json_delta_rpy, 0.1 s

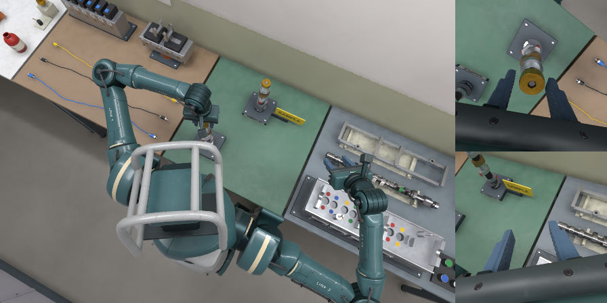R 386 -329 286, 57 40 -72, 57 -82 0, 50. L 323 124 239, 0 0 -100, -32 95 0, 45. Base. Camera 35 -111 1162, 24 12 -96, 45 -89 0

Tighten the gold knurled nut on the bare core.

{"left": {"position": {"x": -0.5, "y": -0.3, "z": 0.3}, "rotation": {"roll": 0.0, "pitch": 0.0, "yaw": 10.9}}}
